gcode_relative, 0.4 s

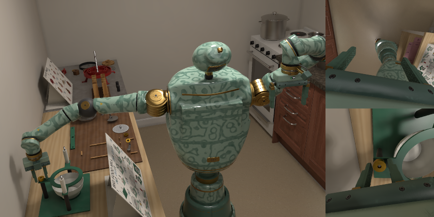R 104 -816 134, 0 0 -100, -34 94 0, 37. L 356 233 545, 7 0 -100, 0 -100 0, 110. Base. Camera 1474 -299 1168, -88 5 -47, 9 99 -6

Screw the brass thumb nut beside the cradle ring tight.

T1 G91 G1 X0.0 Y-0.1 Z-0.2 A0.1 B-0.1 C-10.7 S17.0
